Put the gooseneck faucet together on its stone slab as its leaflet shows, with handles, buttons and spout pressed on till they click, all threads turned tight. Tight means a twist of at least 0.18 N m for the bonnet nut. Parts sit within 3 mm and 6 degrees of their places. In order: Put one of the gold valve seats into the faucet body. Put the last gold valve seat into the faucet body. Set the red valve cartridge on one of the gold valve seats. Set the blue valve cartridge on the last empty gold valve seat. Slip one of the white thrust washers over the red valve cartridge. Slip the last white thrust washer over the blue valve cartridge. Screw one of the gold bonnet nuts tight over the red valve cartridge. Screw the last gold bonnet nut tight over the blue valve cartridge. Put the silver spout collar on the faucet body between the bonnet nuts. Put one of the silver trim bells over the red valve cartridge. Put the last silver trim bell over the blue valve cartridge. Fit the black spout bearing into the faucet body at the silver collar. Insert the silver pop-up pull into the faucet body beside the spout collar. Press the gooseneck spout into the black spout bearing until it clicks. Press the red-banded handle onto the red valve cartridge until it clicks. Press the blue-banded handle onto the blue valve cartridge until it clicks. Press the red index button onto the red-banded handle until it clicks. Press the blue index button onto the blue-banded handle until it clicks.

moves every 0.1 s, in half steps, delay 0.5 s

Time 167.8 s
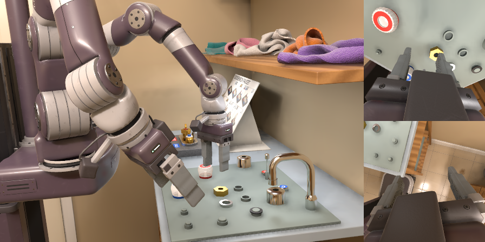C512 R498562397547583529552500415094e449460419 L523589495500600501566501425054e477482515

hold
L499500502
hold
L501500503
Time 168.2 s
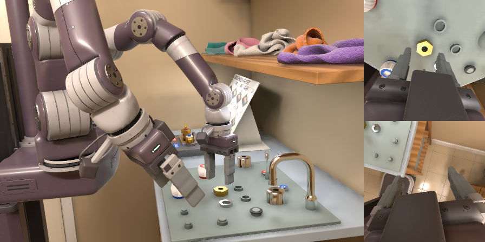C512 R498562397547583529552500415094e449460419 L524593486500600500572500430054e480488508

L500500504
hold
hold
hold
L499522502
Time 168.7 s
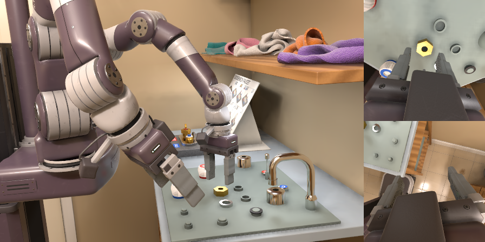C512 R498562397547583529552500415094e449460419 L524594486500600500572500430054e480488508

L499544502
L499542502
L499528502
L496514503
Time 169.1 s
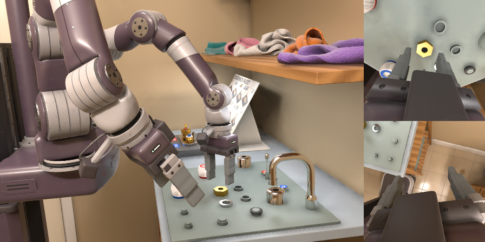C512 R498562397547583529552500415094e449460419 L524594486500600500572500430054e480488509

hold
hold
hold
L499498502500500500469
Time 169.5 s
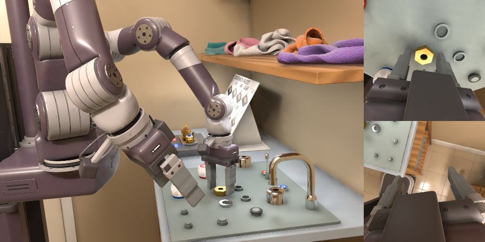C512 R498562397547583529552500415094e449460419 L525602486500600500572500430054e482493507

hold
hold
hold
hold
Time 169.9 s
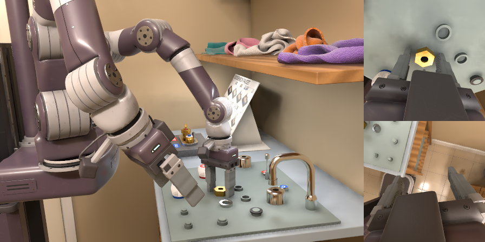C512 R498562397547583529552500415094e449460419 L524603487500600500572500430054e483494507

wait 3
L498498499
hold
L497496501
hold
hold
L499472502
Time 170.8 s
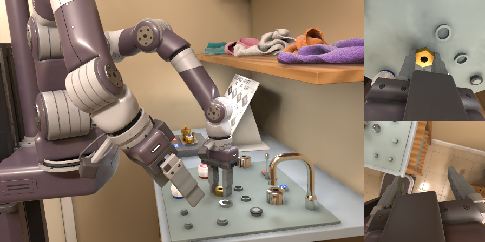C512 R498562397547583529552500415094e449460419 L524603486500600500572500430035e483494507

L498446508500498500500
L491444542500490500500
L485456577500482500500
L481468595500476500500
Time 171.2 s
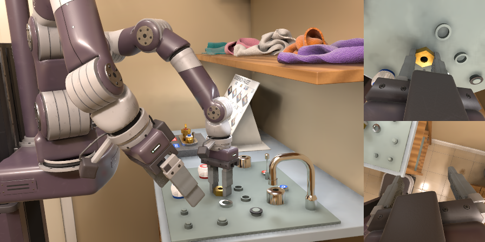C512 R498562397547583529552500415094e449460419 L524603486500600500572500430035e483494507

L482474600502474501500
L482480602502472501500
L482482600502472501500
L481482600502470501500
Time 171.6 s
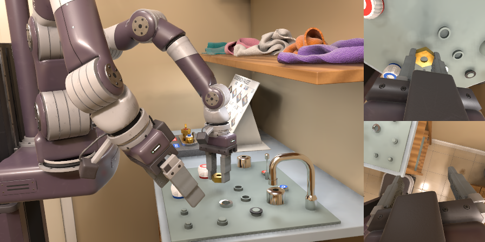C512 R498562397547583529552500415094e449460419 L523593492501600499575499434035e480487511

L480484601502468501500
L482484602502468501500
L482482602502468501500
L482482602502466501500
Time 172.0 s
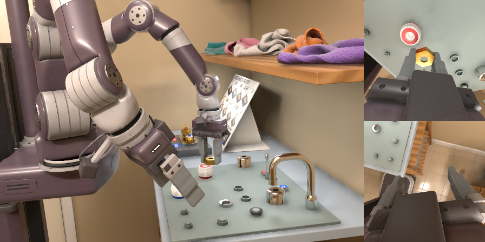C512 R498562397547583529552500415094e449460419 L520588514501600499587499450035e475479523

L481484600502466501500
L482484600502466501500
L482482602502466501500
L482484602502468501500
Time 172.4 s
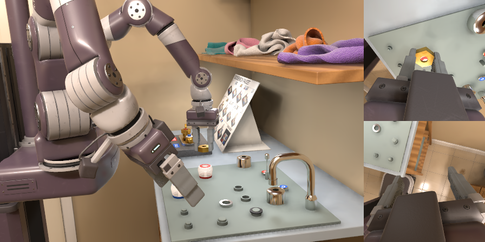C512 R498562397547583529552500415094e449460419 L516585535501600499596499472035e471475534

L482484600502468501500
L482484600502468501500
L482486600502468501500
L483490599502470501500
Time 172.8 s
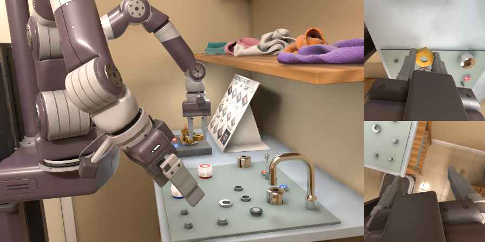C512 R498562397547583529552500415094e449460419 L512581557501600499600499497035e467473545

L483496594502474501500
L487510569502482501500
L492522540503488499500
L496518518
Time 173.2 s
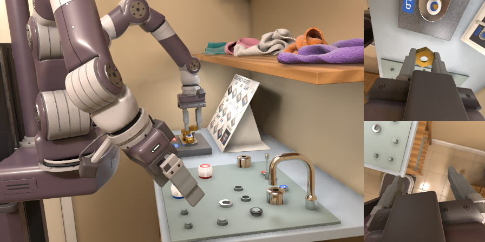C512 R498562398547583529552500415094e449460419 L509578579501600499598500522035e465472555

hold
hold
hold
hold
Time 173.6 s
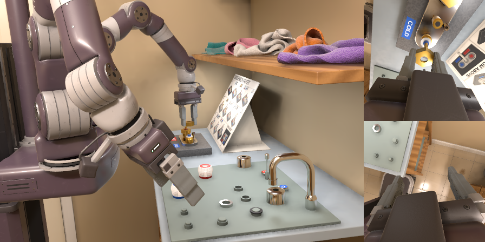C512 R498562398547583529552500415094e449460419 L506578596501600499593500538035e464475564

hold
hold
L501498498
hold
hold
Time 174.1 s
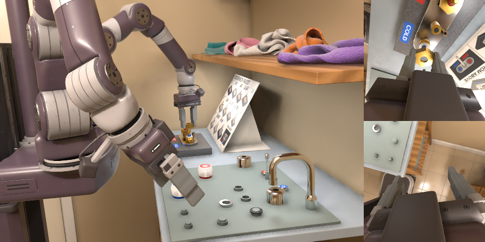C512 R498562398547583529552500415094e449460419 L505580597501600500592499539035e465477565

hold
L497502501
L498506499502500501500
L501518498507500503500
L501528498513500506500
L499530497514500507500
L499526497513500504500
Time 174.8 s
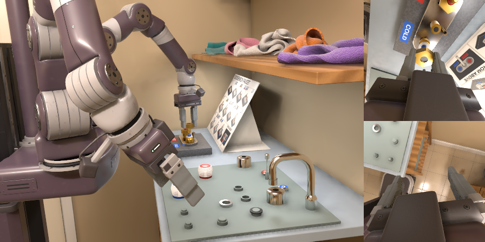C512 R498562398547583529552500415094e449460419 L506580597501600500592499539035e465477566

L499516497508500502500
L498508499
L498504499
L497504501
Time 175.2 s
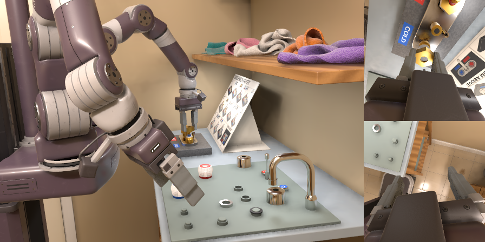C512 R498562398547583529552500415094e449460419 L506585597497600506592500539035e468479565

L496502500
L495498502
L498498504
L502498505
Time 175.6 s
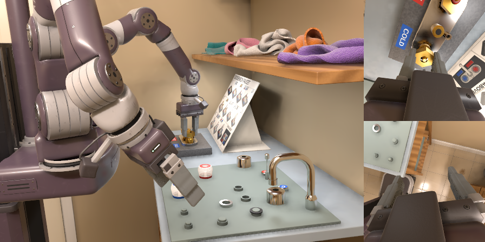C512 R498562398547583529552500415094e449460419 L506588597496599511592500539035e470481564

L498500504
L493500501
L496500500495500497500
L499500502488500497500
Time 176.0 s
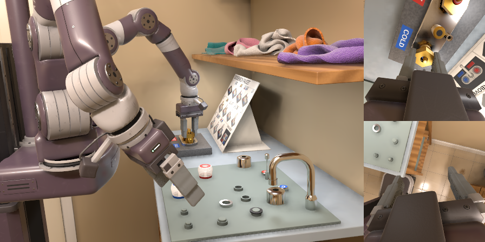C512 R498562398547583529552500415094e449460419 L506589597496599511592499539035e470481564

L499502502485500495500
L500504500486500493500
hold
hold
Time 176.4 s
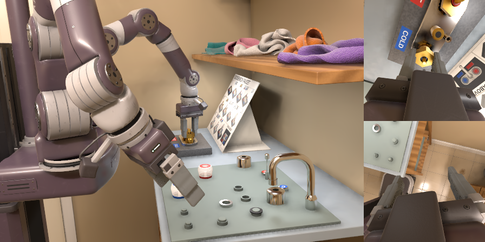C512 R498562398547583529552500415094e449460419 L506589597496599511592499539035e470481565

L499498497
hold
L498498499
hold
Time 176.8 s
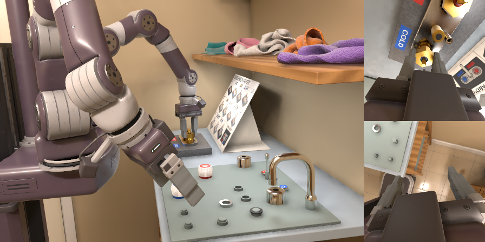C512 R498562398547583529552500415094e449460419 L506590598500600500592500539035e469482568

L498498499500506500500
L498498499498544499500
L498498499498584499500
L498498499500600500500
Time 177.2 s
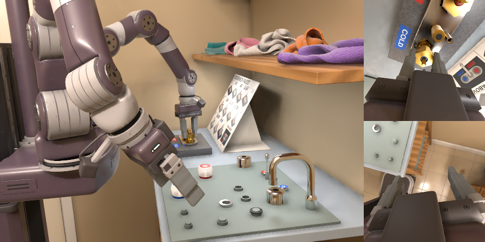C512 R498562398547583529552500415094e449460419 L506590597500600500592500539035e469482568

L498500499500602500500
L498500499500602500500
L498498499498602499500
L498496499498604499500
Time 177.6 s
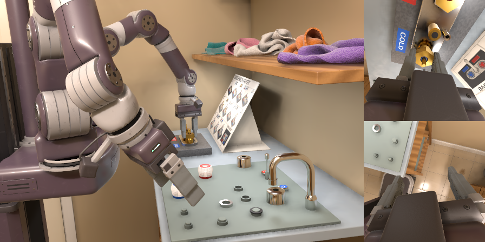C512 R498562398547583529552500415094e449460419 L506590597501600500599499517035e469482568

L498496499499604497500
L498496499499602497500
L498496499498604499500
L499496497498604499500
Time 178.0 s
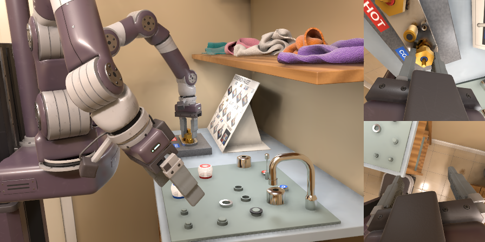C512 R498562398547583529552500415094e449460419 L506591597500600500582500443035e469482568

L499496497498604499500
L499496497498604499500
L499498497498602499500
L499498497498604499500
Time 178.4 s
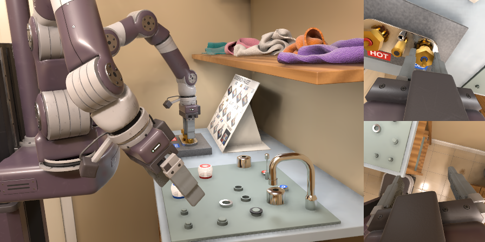C512 R498562398547583529552500415094e449460419 L506591597500600501517501402035e469482568

L499498497496604498500
L499498497498604499500
L498498499498604499500
L499498497498604499500
